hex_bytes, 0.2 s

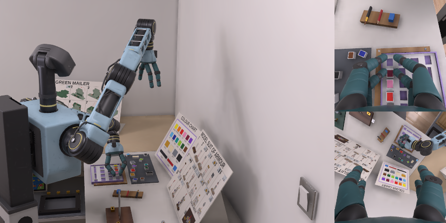R -78 468 1845, 0 100 0, -63 0 78, 112, tips 19 -66 131, 19 66 131, -19 66 131, -19 -66 131. L -203 896 1863, 16 81 -56, -98 9 -16, 11, tips 19 14 131, 19 -13 131, -19 -14 131, -19 14 131. Base. Camera 931, 1 31 95, 100 -2 0

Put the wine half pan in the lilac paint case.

8008008008008008000008008008008008008008008008008008008007FD7FD7FD800800800D4080084B7FF8007B67FC8007B28008008487FE800800800
